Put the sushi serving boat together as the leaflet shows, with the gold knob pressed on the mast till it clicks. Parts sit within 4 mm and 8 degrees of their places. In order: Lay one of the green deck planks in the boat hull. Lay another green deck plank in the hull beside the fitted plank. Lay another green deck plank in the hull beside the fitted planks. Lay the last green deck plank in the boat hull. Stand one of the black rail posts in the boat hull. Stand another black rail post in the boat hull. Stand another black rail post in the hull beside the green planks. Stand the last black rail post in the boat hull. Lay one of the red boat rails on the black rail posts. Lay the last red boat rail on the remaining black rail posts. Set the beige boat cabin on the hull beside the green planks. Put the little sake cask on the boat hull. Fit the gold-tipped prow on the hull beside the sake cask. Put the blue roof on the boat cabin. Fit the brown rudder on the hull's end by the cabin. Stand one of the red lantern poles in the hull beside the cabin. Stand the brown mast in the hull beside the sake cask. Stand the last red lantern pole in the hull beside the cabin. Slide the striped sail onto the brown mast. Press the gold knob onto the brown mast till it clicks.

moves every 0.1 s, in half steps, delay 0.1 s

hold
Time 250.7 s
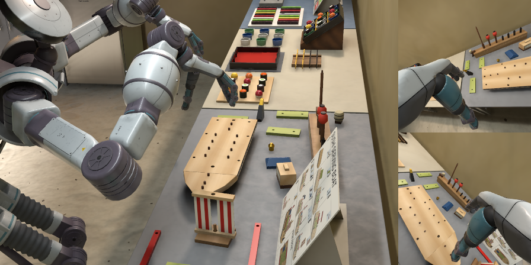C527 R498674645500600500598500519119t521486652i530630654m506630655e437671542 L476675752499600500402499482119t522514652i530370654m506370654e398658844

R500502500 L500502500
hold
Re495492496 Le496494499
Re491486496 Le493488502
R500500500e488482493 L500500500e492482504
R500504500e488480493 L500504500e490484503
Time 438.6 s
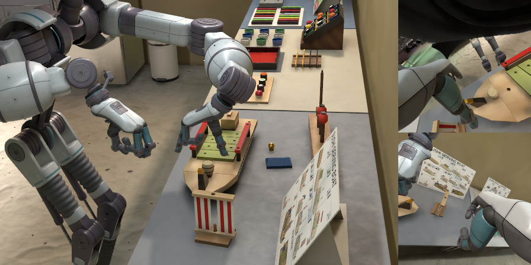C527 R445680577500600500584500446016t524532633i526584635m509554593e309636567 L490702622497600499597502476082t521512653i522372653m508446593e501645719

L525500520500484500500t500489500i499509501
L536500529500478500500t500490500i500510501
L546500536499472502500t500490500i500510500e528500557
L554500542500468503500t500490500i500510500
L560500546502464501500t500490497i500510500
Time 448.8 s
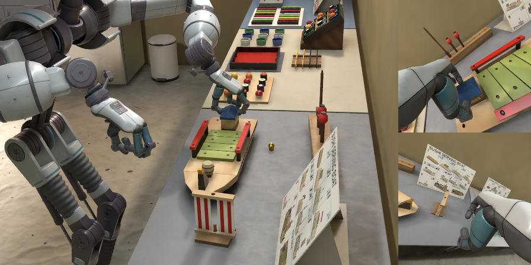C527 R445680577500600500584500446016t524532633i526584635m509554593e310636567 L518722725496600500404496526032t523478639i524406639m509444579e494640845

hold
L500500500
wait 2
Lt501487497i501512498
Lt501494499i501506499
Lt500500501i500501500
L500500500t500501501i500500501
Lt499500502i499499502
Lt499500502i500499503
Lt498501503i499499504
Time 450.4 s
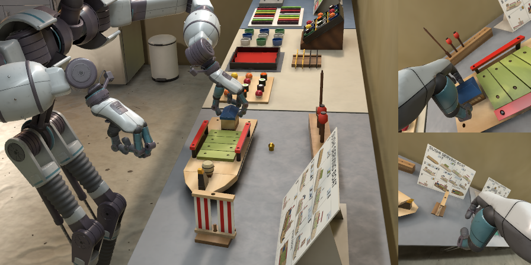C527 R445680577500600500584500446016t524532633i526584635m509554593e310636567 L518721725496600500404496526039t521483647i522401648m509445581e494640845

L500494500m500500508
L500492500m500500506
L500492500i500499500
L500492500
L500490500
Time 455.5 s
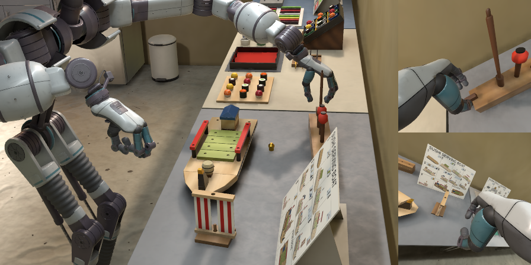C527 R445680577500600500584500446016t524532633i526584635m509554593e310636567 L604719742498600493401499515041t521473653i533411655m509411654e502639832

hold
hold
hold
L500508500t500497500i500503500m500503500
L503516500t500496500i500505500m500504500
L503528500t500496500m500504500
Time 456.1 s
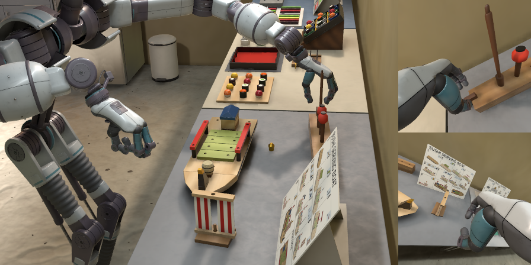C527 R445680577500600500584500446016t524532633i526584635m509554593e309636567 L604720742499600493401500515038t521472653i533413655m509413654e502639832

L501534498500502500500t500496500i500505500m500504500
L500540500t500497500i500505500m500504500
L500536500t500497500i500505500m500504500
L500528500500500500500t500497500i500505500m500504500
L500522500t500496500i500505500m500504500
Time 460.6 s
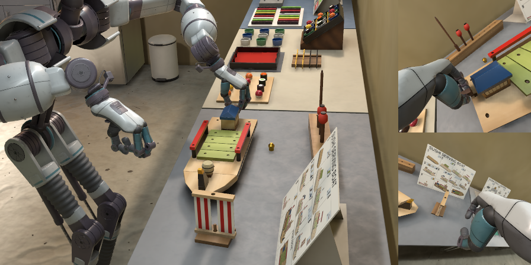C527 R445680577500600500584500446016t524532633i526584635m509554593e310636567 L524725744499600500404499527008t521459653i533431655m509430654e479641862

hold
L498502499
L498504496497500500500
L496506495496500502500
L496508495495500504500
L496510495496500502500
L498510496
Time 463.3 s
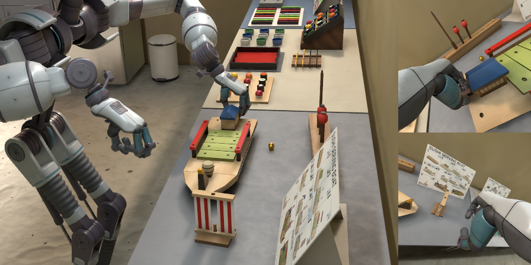C527 R445680577500600500584500446016t524532633i526584635m509554593e309636567 L523731742498600497404499527012t521461654i534429655m509428654e480643861

Lt500503500i499496500m500496500
Lt500507500i500487500m500491500
Lt501510500i500485499m500489500
Lt501507500i500486499m500491500
Lt500502500i500494499
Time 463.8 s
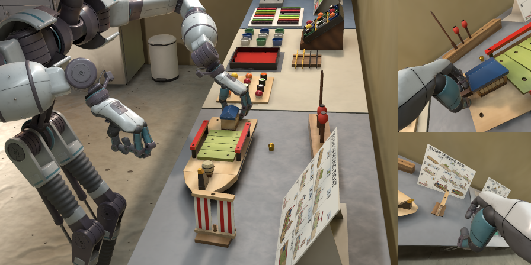C527 R445680577500600500584500446016t524532633i526584635m509554593e309636567 L523731742497600497404499527032t521469653i533416655m509418654e480643861

Lt500499500i500501500
hold
hold
L500498500
hold
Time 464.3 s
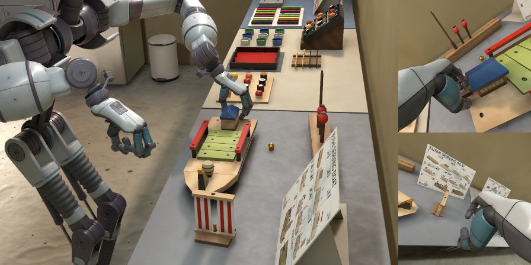C527 R445680577500600500584500446016t524532633i526584635m509554593e309636567 L523731742497600497404498527034t521469653i533415654m509415654e480643861

L500498500
L500498500
L500494500
L500486500
L500478500
L500472500
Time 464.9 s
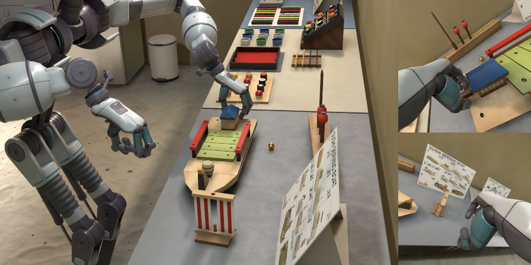C527 R445680577500600500584500446016t524532633i526584635m509554593e309636567 L523729742497600497404498527034t521469653i533415654m509415654e479642861

L500474500
L500484500
hold
hold
L500488500t500501500i500499500m500499500
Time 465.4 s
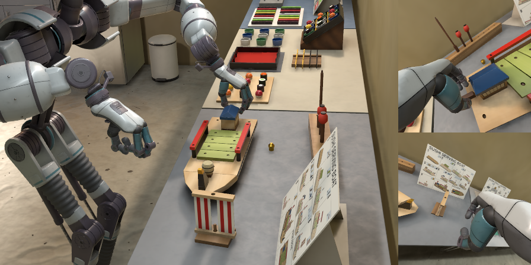C527 R445680577500600500584500446016t524532633i526584635m509554593e309636567 L523724742498600497404499527034t521469653i533415654m509415654e479641862

L502470501500504500500t500505500i500495500m500495500
L504450498500506500500t500508500i500492500m500492500
L508434496500508500500t500510500i500490500m500490500e493472510
L520418490500512500500
L532408484501514498500
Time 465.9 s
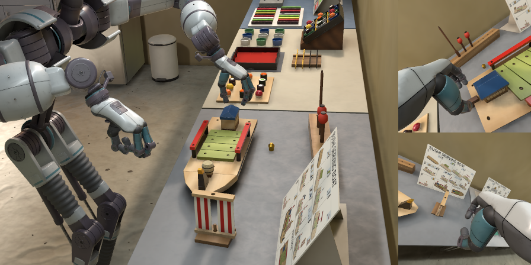C527 R445680577500600500584500446016t524532633i526584635m509554593e309636567 L525713742498600497405499531053t521478653i533405654m509405654e477637863

L547412473501514498500
L560420465500516500500
L573434457500516500500e537470463
L581448453500514500500e544474453
L589464449501514498500e550478442
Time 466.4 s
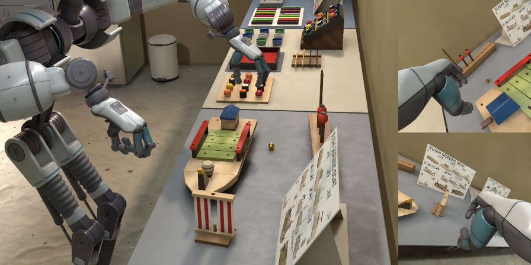C527 R445680577500600500584500446016t524532633i526584635m509554593e310636567 L539693733498600497410499544057t521481653i533403654m509403654e482630858

L593478447501514498500
L596486446500514497500
L593498447500514497500
L593502447500516497500e545498431
L595504445500516497500e545494424
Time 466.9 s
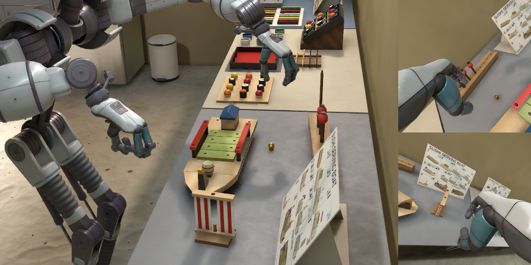C527 R445680577500600500584500446016t524532633i526584635m509554593e310636567 L563688720498600499417499556057t521481653i533403654m509403654e495627842

L596504446500514497500
L593508447500514497500
L592514448500514497500
L589518449500514497500e535514414
L576526457502512497500e529514422
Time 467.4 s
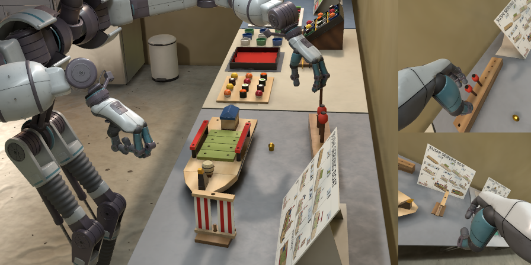C527 R445680577500600500584500446016t524532633i526584635m509554593e310636567 L588690706498600499426499567057t521481653i533403654m509403654e506628821

L559532466501510496500e522518439
L532538484
L514526495500502497500
L503518502
L500514503
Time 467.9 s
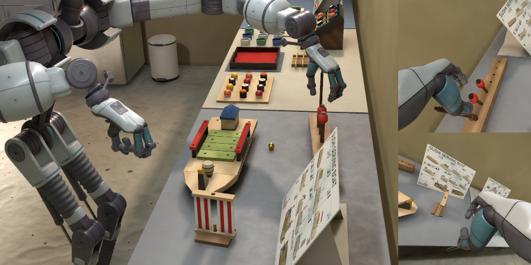C527 R446680577500600500584500446016t524532633i526584635m509554593e310636567 L599697699499600500430500571057t521481653i533403654m509403654e511632808

hold
hold
hold
hold
hold
L500508497t500495500i500503500m500503500
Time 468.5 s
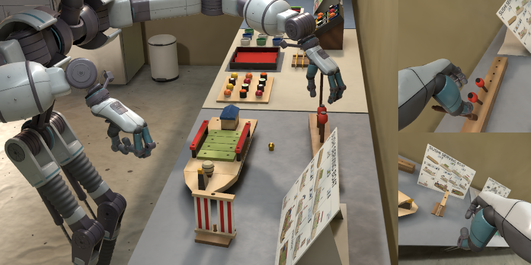C527 R445680577500600500584500446016t524532633i526584635m509554593e310636567 L599698700500600500430500571057t521481653i533403654m509403654e511633808

L498518493t500494500i500505500m500505500
L496530495t500494500m500505500
L500536497t500496500i500504500m500505500
L500542500t500497500i500504500m500505500
L500542500t500497500i500504500m500505500
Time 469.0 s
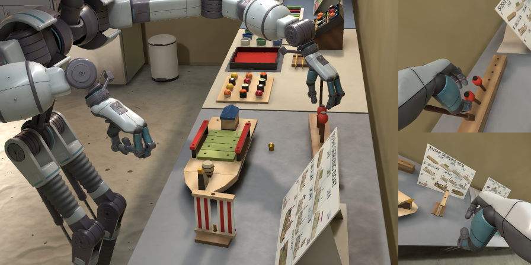C527 R445680577500600500584500446016t524532633i526584635m509554593e310636567 L598704699500600500430500571044t521474653i533409654m509410654e511636807

L500534500t500496500i500504500m500505500
L500522500t500496500i500504500m500505500e500504497
L498514499t500496500i500504500m500505500
Lt500496500i500504500m500505500
Lt500496500i500504500m500505500
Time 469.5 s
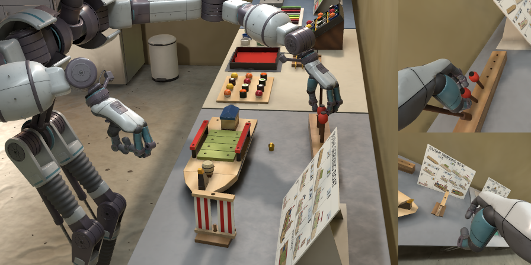C527 R445680577500600500584500446016t524532633i526584635m509554593e309636567 L598711699500600500430500571031t522468653i533415654m509418654e511639806

Lt500496500i500504500m500505500
Lt500501500i500504500m500500499
Li500504501m500499500
Li500504500
Li500506500
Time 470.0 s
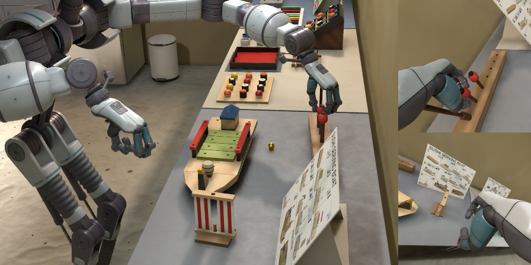C527 R445680577500600500584500446016t524532633i526584635m509554593e309636567 L598711699500600500430500571027t522468654i533421655m509420654e511639806

Lt500497499i500502499m500501499
Lt500491499i500503499m500503499
Lt501486497i499504498m500505498
Lt501486497i499507498m500506498
Lt501488497
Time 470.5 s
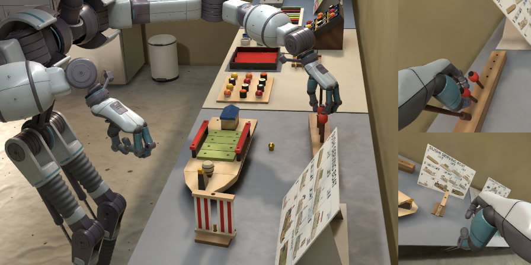C527 R445680577500600500584500446016t524532633i526584635m509554593e309636567 L598711699500600500430500571023t521465653i534423655m509421654e511639806

Li499508498
L500496500
L500484500
L499468502
L489452509500494500500
L473444517500486500500
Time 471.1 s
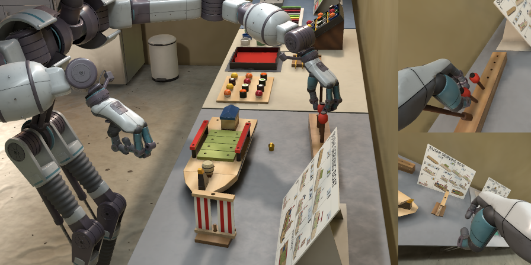C527 R446680577500600500584500446016t524532633i526584635m509554593e309636567 L598708699500600500430500571023t521465653i534423655m509421654e511638807

L445448531500478500500t502487497m499506498e481458560
L419462547500474500500t502485496i498509497e472462579
L404476556499470502500t502483495i498510497m499507497e465476588
L400486558500470503500t502482495m500508497e465482578
L401496557500470503500
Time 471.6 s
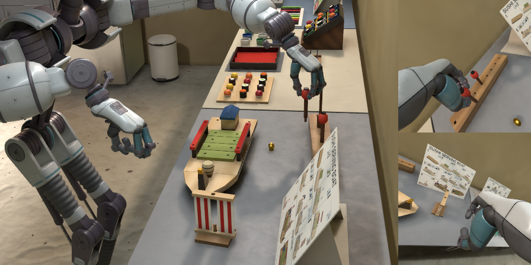C527 R445680577500600500584500446016t524532633i526584635m509554593e309636567 L583697708500600499417501556022t522465653i533423655m509422654e506630823

L403498555502470501500
L399504557502470504500e464500563
L399504557502470504500e465498558
L401510557503470502500e467500552
L404518554503470502500e471506543
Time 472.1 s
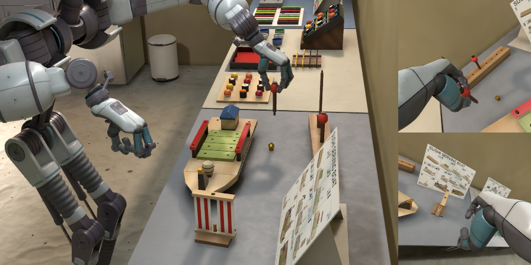C527 R445680577500600500584500446016t524532633i526584635m509554593e309636567 L557696723500600499405500532022t522465653i534423655m509422654e496628841

L417524546502474501500e475508534
L436534537502478504500
L462534522502486504500
L484530508
L496522502502498501500t502486497i499509498m499506498
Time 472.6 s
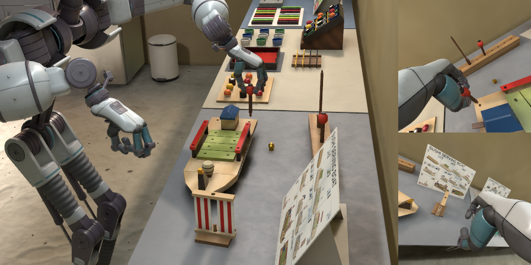C527 R445680577500600500584500446016t524532633i526584635m509554593e309636567 L538702733500600499401500511022t522465653i534423655m509422654e490631850

L500514500t502488498i499508498m500505499
Lt502488497m500505498
L500502500
hold
hold
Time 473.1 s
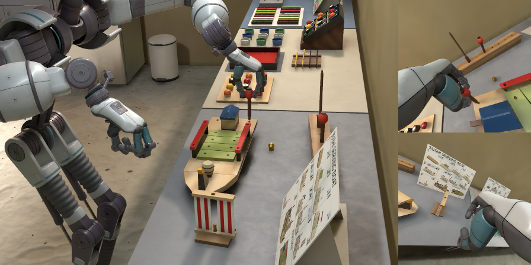C527 R445680577500600500584500446016t524532633i526584635m509554593e309636567 L537705734499600500401499510022t522465653i534423655m509422654e490633849

hold
L498502499
L496504499498498499500
L494506501
L497506500498500499500
L500506500
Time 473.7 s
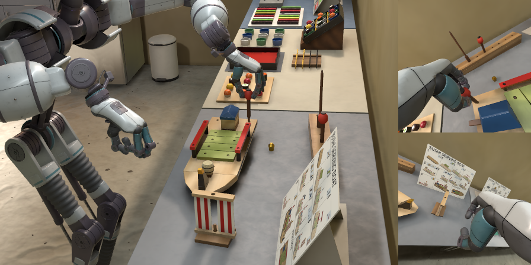C527 R445680577500600500584500446016t524532633i526584635m509554593e310636567 L537706734500600499400500509022t522465653i534423655m509422654e490633849

L500508500
L500508500
L500510500
L500510500
L500512500
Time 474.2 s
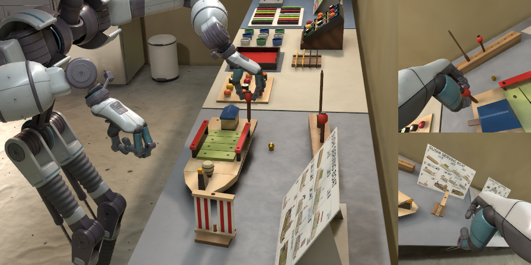C527 R445680577500600500584500446016t524532633i526584635m509554593e309636567 L537708734500600499400500510022t522466653i534423655m509422654e490634850

L500512500
L500512500
L500510500
L500510500
L500510500
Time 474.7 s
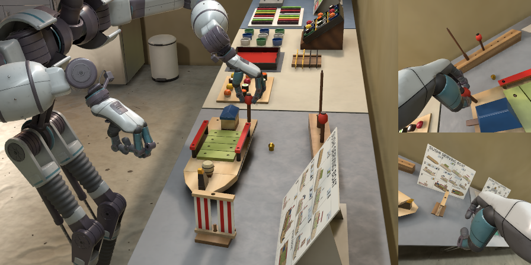C527 R445680577500600500584500446016t524532633i526584635m509554593e309636567 L537711734500600498400500510022t522466653i534423655m509422654e490635849

L500500500t501485496i498509497m500506498
Lt501484496
hold
hold
hold
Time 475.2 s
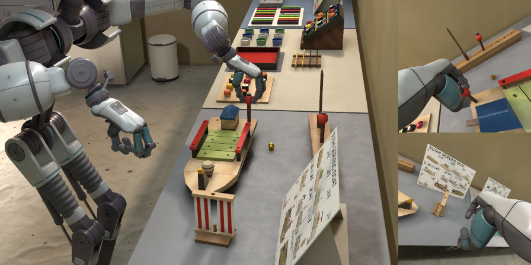C527 R445680577500600500584500446016t524532633i526584635m509554593e310636567 L537711734500600498400500510022t522465653i533423655m509422654e490636849

hold
Lt502486496i499508497
L500500500t501494499i500504499m500503499
Lt500501500i499500500m500499500
Li499499500
Lm500499500
Lt500500499i500499500m500499500
Lt500501500i500498500m500498500
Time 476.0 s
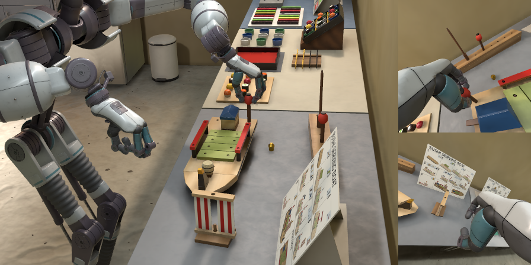C527 R445680577500600500584500446016t524532633i526584635m509554593e309636567 L537711734500600498400500510026t522467653i533422655m509420654e490636849

Lt500505500i500493500m500494500
Lt500509500i500488499m500490500
Lm500491500
Lt500504500i500494500
Lt500500501
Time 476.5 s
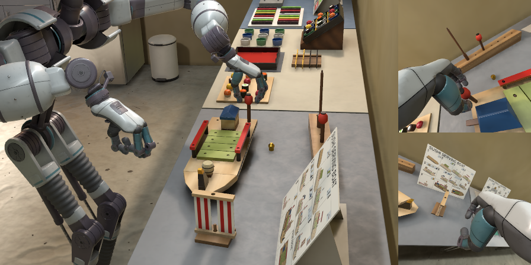C527 R445680577500600500584500446016t524532633i526584635m509554593e309636567 L537711734500600498400500510045t522476653i533410654m509410654e490636849

Lt500499500
Lt500499500
L500498500
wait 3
L500498500
L500490500
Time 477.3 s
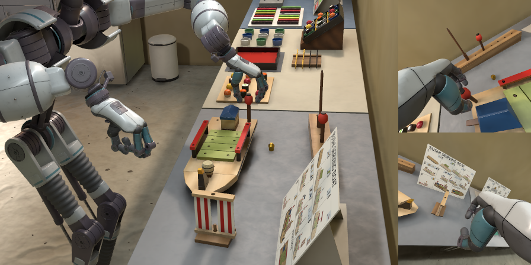C527 R445680577500600500584500446016t524532633i526584635m509554593e309636567 L537711734500600498400500510046t522475653i533409655m509409654e490636849

L500478500
L500458500
L503440500497502500500
L531436498493504502500
L570448496486506505500e492480511
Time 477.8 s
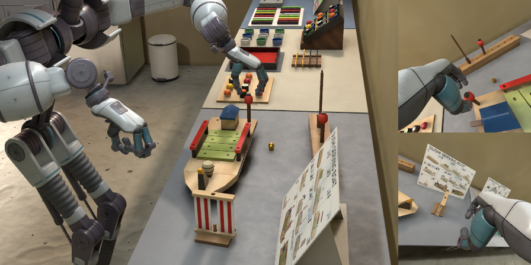C527 R445680577500600500584500446016t524532633i526584635m509554593e309636567 L537701733500600497401500511046t522475653i533409655m509409654e489633851

L599464493480510507500e497486500
L612480493478510506500e502496497
L616490491478510506500e509506491
L615496492478510506500e513510485
L614498489478510503500e518512476
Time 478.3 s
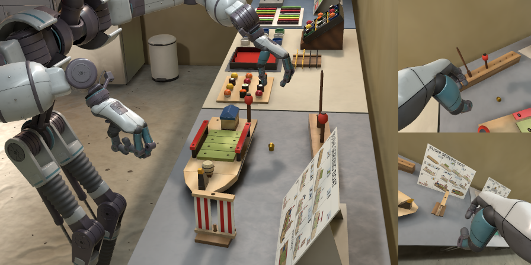C527 R446680577500600500584500446016t524532633i526584635m509554593e310636567 L563694730492598481402496519046t522475653i533409655m509409654e490631850

L613506491476510502500e522516469
L613518491476508502500e528522461
L612532493478508503500e530532455
L605542492476508502500e530542452
L594558494476508502500e527554450
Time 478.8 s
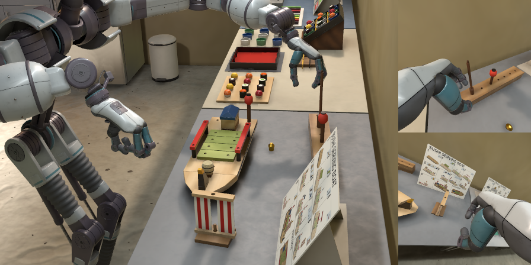C527 R445680577500600500584499446016t524532633i526584635m509554593e310636567 L591697727485592464404496529046t522475653i533409655m509409654e496636841

L570578496479506502500e518564459
L547574497481506499500e511560468
L522564501486504499500
L509544501490502500500
L502526501
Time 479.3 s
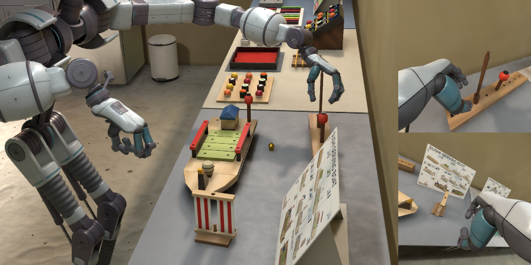C527 R446680577500600500584500446016t524532633i526584635m509554593e310636567 L605713726481585451406499535046t522475653i533409655m509409654e501649831

L500516500
L500508500498500499500
L501504498
hold
hold
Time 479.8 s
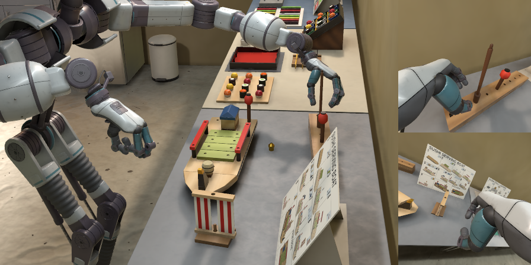C527 R445680577500600500584500446016t524532633i526584635m509554593e309636567 L605716726481584449407500536046t522475653i533409655m509409654e501653830

hold
L496506495t500498500i500502500m500502500
L493514485t500495500i500505500m500504500
L490524476m500504500
L489530467t500496500i501505500m500504500
L489532465t500496500i501505500m500504500
